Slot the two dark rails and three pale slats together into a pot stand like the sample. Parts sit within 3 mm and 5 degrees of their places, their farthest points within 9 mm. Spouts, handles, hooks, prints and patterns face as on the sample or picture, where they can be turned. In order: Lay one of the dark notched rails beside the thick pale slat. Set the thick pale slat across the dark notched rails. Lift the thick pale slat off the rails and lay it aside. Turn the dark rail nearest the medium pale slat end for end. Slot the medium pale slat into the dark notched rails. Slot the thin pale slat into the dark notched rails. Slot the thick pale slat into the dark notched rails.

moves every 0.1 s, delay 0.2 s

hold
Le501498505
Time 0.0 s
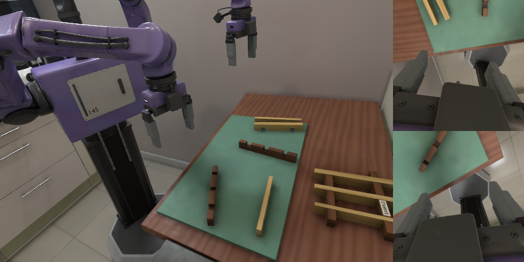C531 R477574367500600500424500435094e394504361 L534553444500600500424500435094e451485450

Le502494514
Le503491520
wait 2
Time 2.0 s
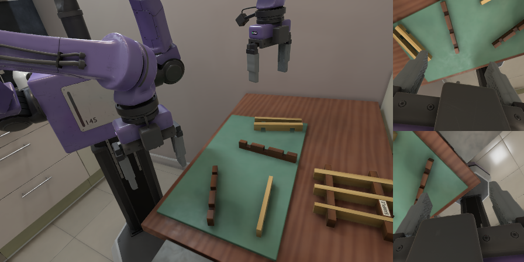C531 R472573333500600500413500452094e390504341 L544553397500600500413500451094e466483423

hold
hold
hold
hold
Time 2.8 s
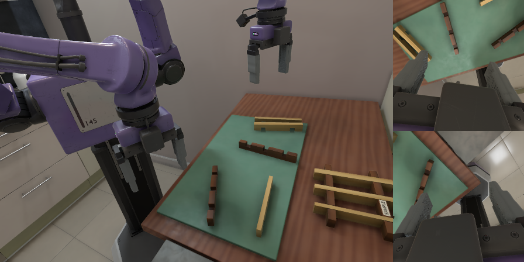C531 R472574331500600500413500452094e390504341 L544553395500600500413500451094e466483422

R490500483500505500500 L482528469500511500481
R485500475500507500500 L476538459500515500500
R481500469500509500500 L470545454500517500500e501504491
R478500465500510500500 L465549453500518500500e508501497
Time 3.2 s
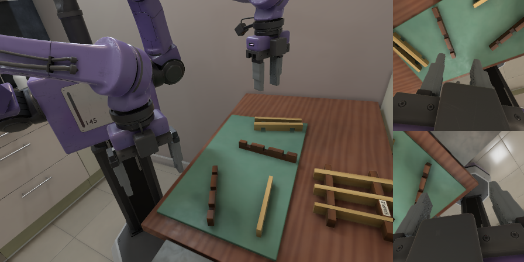C531 R470574328500600500411500455094e388504340 L540559389500600500409500459043e465483421

R478500464500510500500 L461550456500519500500e514499502
R481499468500509500500 L456550460500519500500e513500500
R484500473500507500500 L452550465499519500500e511501498
R488500481500505500500 L447549473499519500500e508501497
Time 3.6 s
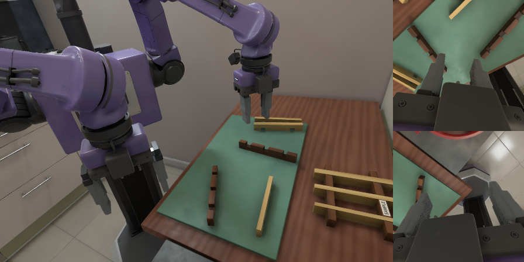C531 R462574316500600500406501466094e382505337 L527577373500600501402500480043e468485418

R491500487 L444548481499518501500e506502497
R495500494500502500500 L445547488499517501500e507503495
L449547492499515501500e508505491
L458547495499512500500e508508485
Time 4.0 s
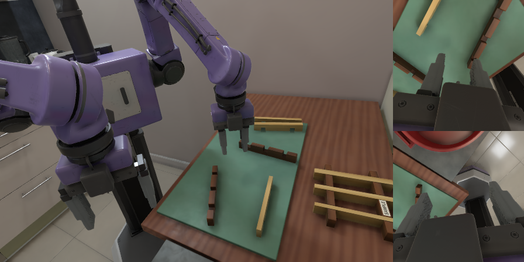C531 R459574311501600500405501470094e380505335 L512591365500600501400500498043e469485417

L468545496500509500500
L479538498
L489529498500503500500
L495517500
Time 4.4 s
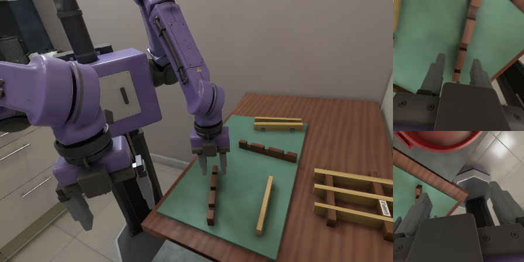C531 R459574310501600500404501470094e379505335 L498608364500600501401500512043e471489411

hold
R500499500
L500501500
hold
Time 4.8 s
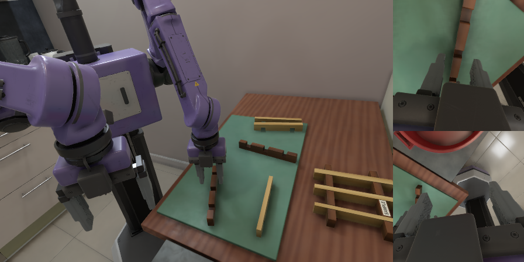C531 R459574310501600500404501470094e379505335 L496612364500600500401500514043e472490408

R500500500
L500504500500500500487
L500511500
L500520500
L500528500
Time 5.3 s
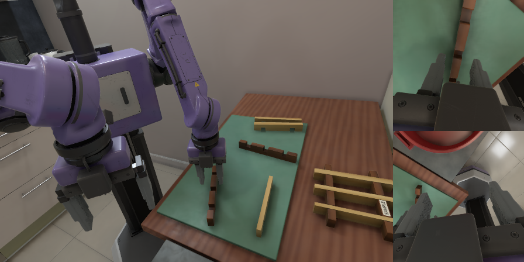C531 R459574310501600500404501470094e379505335 L496613364500600500401500513030e473491407

L500531499
L500529499
L500521500
L500512500499500500500
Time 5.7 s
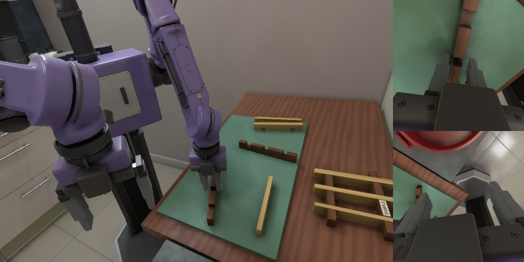C531 R459574310501600500404501470094e379505335 L496620364500600501401500513030e475494403

hold
hold
L500500501500500500470
hold
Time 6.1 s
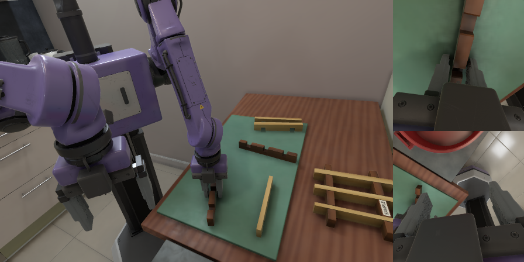C531 R459574310501600500404501470094e379505335 L496626363500600500401500514030e477498399

hold
L500500500
hold
hold
hold
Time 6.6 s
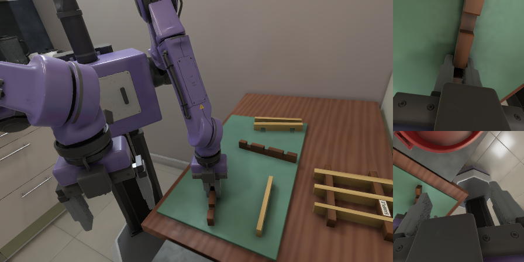C531 R459574310501600500404501470094e379505335 L496626364500600500401500514016e477498400

hold
L500493500
L500484500
L504468504500498500500
L509457510500495500500
L524459524500489501500
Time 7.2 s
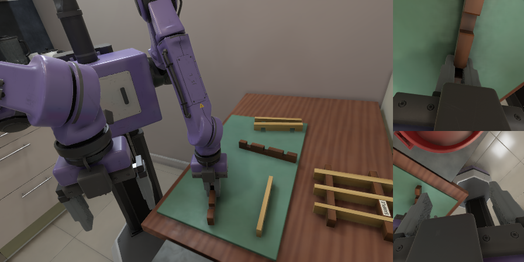C531 R459574310501600501404501470094e379505335 L497623363500600500401500514016e476495402

L537471539500482501500e506481531
L549486550500477501500
L555496555501474500500
L557500557501473499500
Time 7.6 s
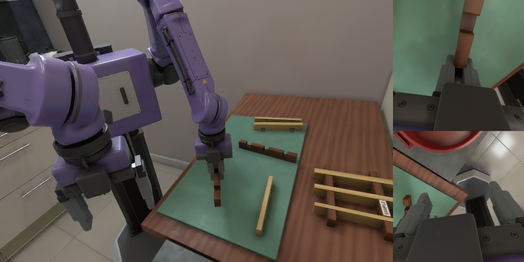C531 R458574310501600501404501470094e379505335 L504611371499600499400499500016e478488413

L557502558501473499500
L557503559501473499500
L557503559501473499500
L558503559501472499500
